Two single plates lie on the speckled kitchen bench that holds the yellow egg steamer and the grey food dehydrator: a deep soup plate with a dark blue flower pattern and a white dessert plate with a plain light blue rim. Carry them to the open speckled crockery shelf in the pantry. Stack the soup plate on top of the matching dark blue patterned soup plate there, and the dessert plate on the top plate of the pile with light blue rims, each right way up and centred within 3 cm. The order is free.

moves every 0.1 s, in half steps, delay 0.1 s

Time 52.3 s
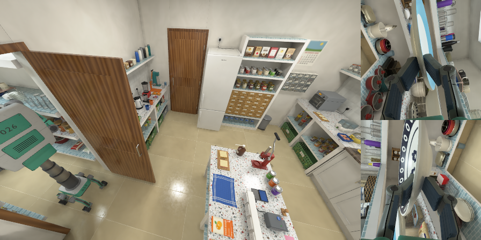C541 R000767485405525520524597495008e078681504 L000766430402504520497400501008e038688383

B527500500
B538499500
B547499499
R498498501 B554499499
B560500499
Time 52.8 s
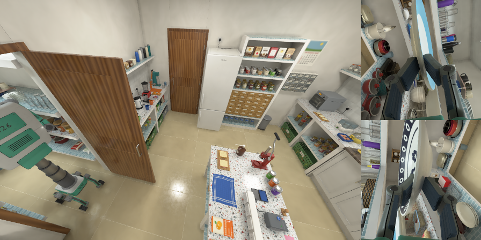C541 R000767491405525520525597495008e057682509 L000767436402504520496400501008e017688388

B563500500
B565499500
B564499499
B561499499
B556499499
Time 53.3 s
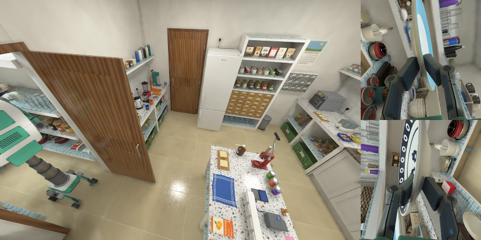C541 R000768499405525520525597495008e023681517 L000767444402504521496400501008e000688395

B550499500
B541500500
B530500500
B519500500
B509500499
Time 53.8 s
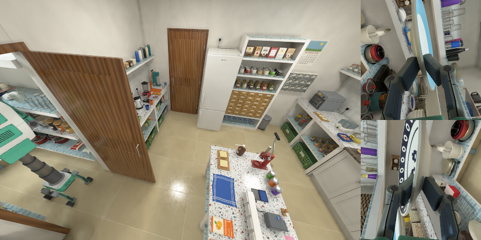C541 R000768503405525520525597495008e003681521 L000767448402504521496400501008e000688400

B509501494
B519502485
B534503474
B546504465
B554504459
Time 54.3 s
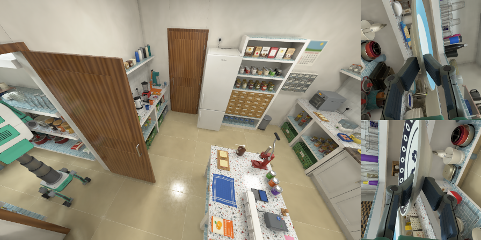C541 R000767513407525527524597493008e000682525 L000766459404503528497400501008e000688407

B557504457
B555504459
B547504465
B536503473
B521502484
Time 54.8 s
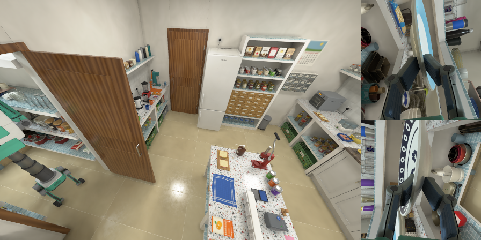C541 R000768534412525540523597490008e000681534 L000767483409504541496400502008e000688424

B509501492
B511504487
B524509473
B539514459
B548516450
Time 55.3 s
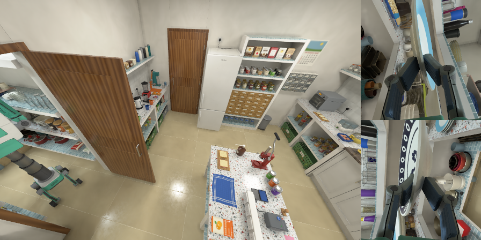C541 R000767544416524548521597488008e000681536 L000766495413503549498400502008e000688432

B551516447
B548515450
B539512459
B526508472
B512503487
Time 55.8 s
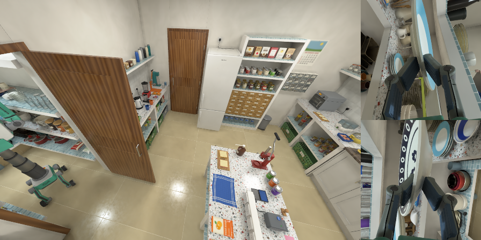C541 R000768563425525561520597485008e000681542 L000767519422504563497400502008e000688451

B509505488
B518512475
B532521459
B540527449
B542529446
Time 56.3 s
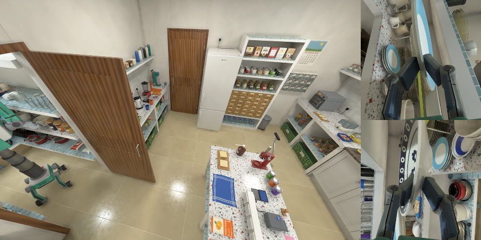C541 R000767575432525569517597482008e000682543 L000766536430504571498400503008e000688463

B539525450
B529518463
B516509480
hold
hold
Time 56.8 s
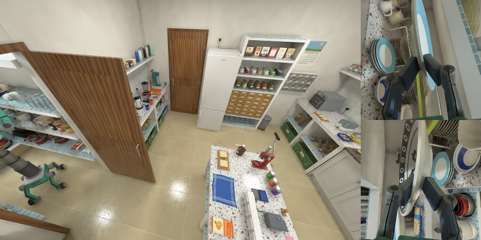C541 R000768583441525577516597480008e000681544 L000767549439504579497400503008e000688477

hold
hold
hold
hold
hold
